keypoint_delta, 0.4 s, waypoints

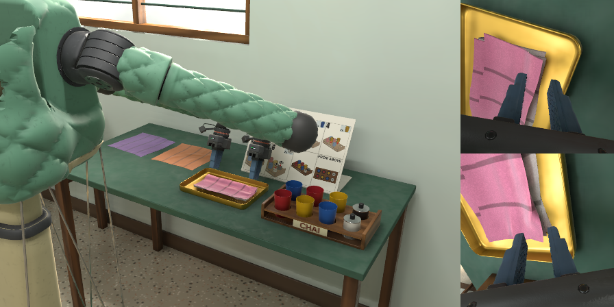R 97 788 1653, -21 92 -33, 49 39 78, 26. L -59 788 1752, -20 92 -33, 48 39 78, 26. Base. Camera 1626, 0 39 92, 100 -1 0

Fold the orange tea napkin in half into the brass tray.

R491458485521521533523505538 L490458485524505538522522534 B500500500
